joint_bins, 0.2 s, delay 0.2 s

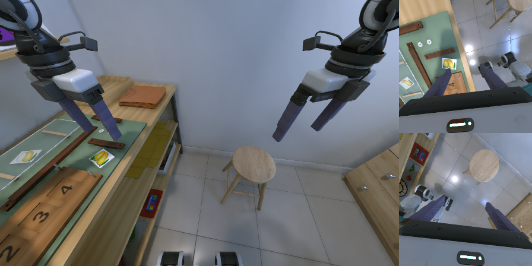R joints 118 57 -99 107 -72 100 32, 419 -281 177, 0 0 -100, 29 -96 0, 128. L joints 120 57 -103 107 -71 98 32, 420 280 177, 0 0 -100, -30 -95 0, 90. Torso joints 273. Base. Head 0 46. Camera 151 0 443, 70 0 -72, 0 -100 0

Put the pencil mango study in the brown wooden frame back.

128 129 128 129 128 128 128 255 129 128 128 129 128 128 129 179 128 154 128 128 128 128
